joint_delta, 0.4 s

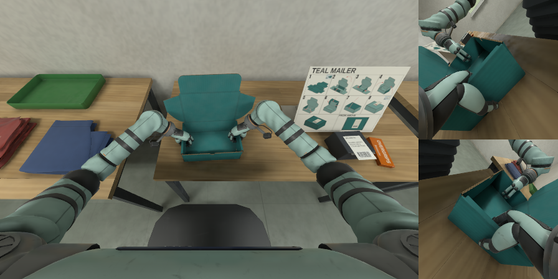R joints 39 33 -32 87 99 -95 -26, 469 -131 33, 0 -9 -100, -1 100 -9, 4, tips 12 29 104, 18 45 100, 3 46 100. L joints 35 34 -34 88 99 -83 -33, 455 110 14, 1 -5 -100, -3 100 -5, 5, tips 12 -25 104, 18 -43 99, 3 -42 97. Torso joints 262. Base. Head 0 52. Camera 120 0 595, 53 0 -85, 0 -100 0

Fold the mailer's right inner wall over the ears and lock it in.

R495491499482489510482496t504520492i499492496m501493496 L499495500490500503493495t502478492i500503498m503510493 B500500500
